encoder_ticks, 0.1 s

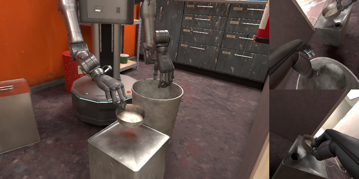R joints 31 -9 71 25 -47 -35, 762 27 472, 30 25 -92, 74 55 39, 0, tips 19 49 147, 30 63 149, 9 64 149, -12 51 67, -26 49 61. L joints 13 6 118 2 -107 14, 533 266 496, -23 -5 -97, -96 -16 24, 60, tips 18 -17 148, 25 -94 149, 5 -95 149, -15 -95 145, -32 -97 130. Torso joints 440. Camera 1492 -59 898, -89 18 -42, 17 98 5
2396,1942,2854,2329,1512,1654,0,19,49,147,30,63,149,9,64,149,-12,51,67,-26,49,61,2196,2118,3388,2066,827,2212,60,18,-17,148,25,-94,149,5,-95,149,-15,-95,145,-32,-97,130,440

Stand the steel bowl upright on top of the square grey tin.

2408,1937,2810,2295,1566,1686,0,24,85,128,23,43,140,5,44,137,-12,50,67,-25,49,61,2106,2128,3420,2091,882,2165,60,18,-16,148,25,-94,149,5,-94,149,-15,-95,144,-32,-97,130,440
